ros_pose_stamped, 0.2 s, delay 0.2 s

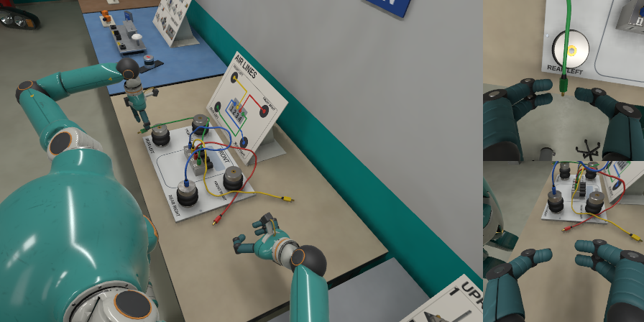R 408 -76 948, -15 80 -58, 98 19 0, 30, tips 0 -24 130, 12 23 130, -12 23 130. L 260 535 901, 7 1 -100, 13 -99 0, 30, tips 0 24 129, 12 -23 131, -12 -23 131. Base. Camera 162 -477 1668, 33 63 -70, 91 -41 6
right_pose: {position: {x: 0.4083, y: -0.0764, z: 0.9482}, orientation: {x: -0.566, y: -0.684, z: -0.293, w: 0.355}}
right_gripper: {position: 0.0302}
right_thumb: {thumb_x: 0.0000, thumb_y: -0.0241, thumb_z: 0.1295}
right_index: {index_x: 0.0115, index_y: 0.0231, index_z: 0.1305}
right_middle: {middle_x: -0.0115, middle_y: 0.0235, middle_z: 0.1302}
left_pose: {position: {x: 0.2595, y: 0.5349, z: 0.9013}, orientation: {x: -0.997, y: -0.067, z: -0.035, w: 0.005}}
left_gripper: {position: 0.0297}
left_thumb: {thumb_x: 0.0000, thumb_y: 0.0240, thumb_z: 0.1293}
left_index: {index_x: 0.0115, index_y: -0.0228, index_z: 0.1306}
left_middle: {middle_x: -0.0115, middle_y: -0.0228, middle_z: 0.1310}
base: {forward: 0.0000, left: 0.0000, turn_left: 0.000}

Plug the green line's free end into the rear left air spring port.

right_pose: {position: {x: 0.4086, y: -0.0763, z: 0.9482}, orientation: {x: -0.566, y: -0.684, z: -0.293, w: 0.355}}
right_gripper: {position: 0.0301}
right_thumb: {thumb_x: 0.0000, thumb_y: -0.0243, thumb_z: 0.1296}
right_index: {index_x: 0.0115, index_y: 0.0238, index_z: 0.1305}
right_middle: {middle_x: -0.0115, middle_y: 0.0241, middle_z: 0.1302}
left_pose: {position: {x: 0.2626, y: 0.5353, z: 0.8705}, orientation: {x: -0.997, y: -0.063, z: -0.048, w: 0.005}}
left_gripper: {position: 0.0300}
left_thumb: {thumb_x: 0.0000, thumb_y: 0.0240, thumb_z: 0.1294}
left_index: {index_x: 0.0115, index_y: -0.0232, index_z: 0.1305}
left_middle: {middle_x: -0.0115, middle_y: -0.0229, middle_z: 0.1309}
base: {forward: -0.0001, left: 0.0000, turn_left: 0.000}
